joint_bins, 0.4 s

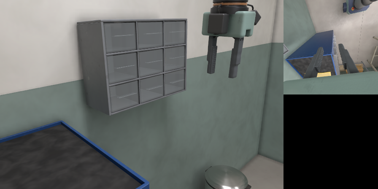R joints 56 24 -14 117 8 37 -76, 201 -447 1167, 0 -6 -100, 0 100 -6, 40. Torso joints 334. Camera 632 -204 1273, -62 -73 -29, -75 66 -4

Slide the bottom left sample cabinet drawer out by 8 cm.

114 149 113 134 118 49 142 50 128
